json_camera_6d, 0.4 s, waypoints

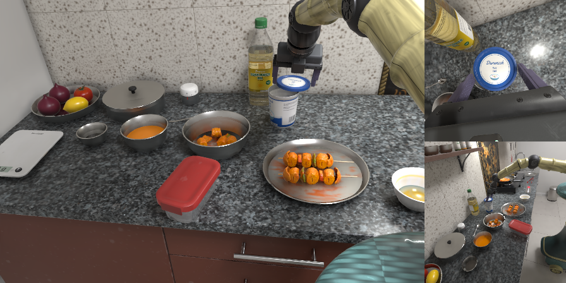R 230 -173 1005, 7 51 86, 99 10 -14, 95. Camera 583, -8 -82 -56
{"arm": {"position": [0.230, -0.173, 1.005], "rotation": [0.154, -0.857, 0.491, 0.986, 0.098, -0.137], "gripper": 0.095}}

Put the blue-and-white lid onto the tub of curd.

{"arm": {"position": [0.209, -0.164, 1.010], "rotation": [0.168, -0.854, 0.493, 0.985, 0.125, -0.119], "gripper": 0.093}}
